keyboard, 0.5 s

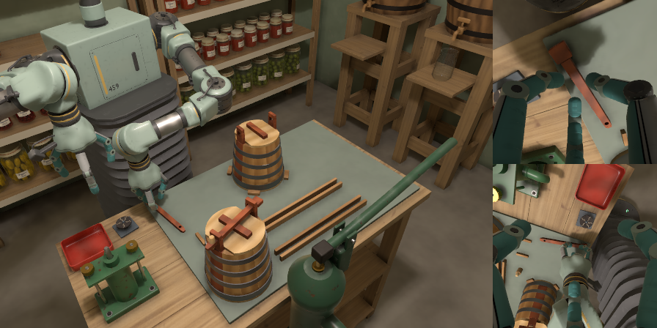R -397 568 655, 0 100 0, -46 0 89, 109, tips 0 -63 147, 54 31 147, -55 31 147. L -314 800 782, 4 100 4, 70 -6 71, 30, tips 0 23 146, 20 -11 147, -20 -12 147. Base. Camera 856, -3 65 76, 100 4 0

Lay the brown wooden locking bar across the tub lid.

L> a1 f10 s1 q1
